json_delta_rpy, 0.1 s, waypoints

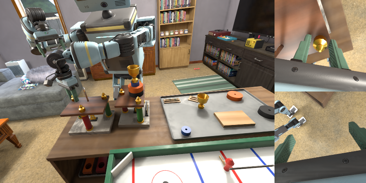R 361 -266 1140, 12 23 -97, 88 -47 0, 110. L 556 -64 950, 0 0 -100, -38 -93 0, 37. Base. Camera 1020 423 1301, -82 -25 -52, -23 97 -10

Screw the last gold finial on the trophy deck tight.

{"right": {"position": {"x": 0.5, "y": 0.2, "z": -0.3}, "rotation": {"roll": -0.3, "pitch": -0.3, "yaw": -0.4}}, "left": {"position": {"x": 0.0, "y": 0.2, "z": 0.9}, "rotation": {"roll": 0.0, "pitch": 0.0, "yaw": 37.8}}, "base": {"forward": 0.1, "left": 0.0, "turn_left": 0.0}}
